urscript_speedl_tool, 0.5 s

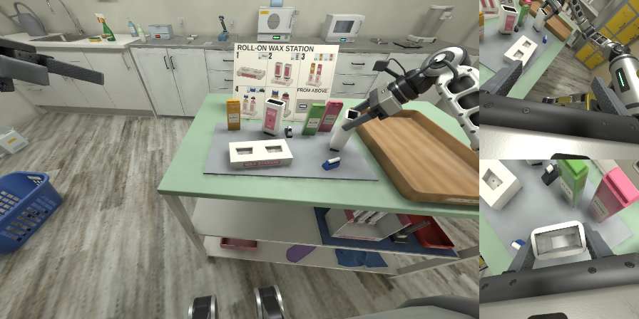R 349 282 449, -49 83 27, 47 -1 88, 68. L -245 81 249, 94 33 9, 21 -34 -92, 110. Camera 404, 0 72 70, 100 0 0

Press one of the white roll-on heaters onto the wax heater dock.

speedl(in_tool([0.025, -0.001, -0.034, -0.05, 0.00, 0.07]), a=5) # right
rq_move(122) # right
speedl(in_tool([0.000, 0.000, 0.000, 0.00, 0.00, 0.00]), a=5) # left
rq_move(0) # left
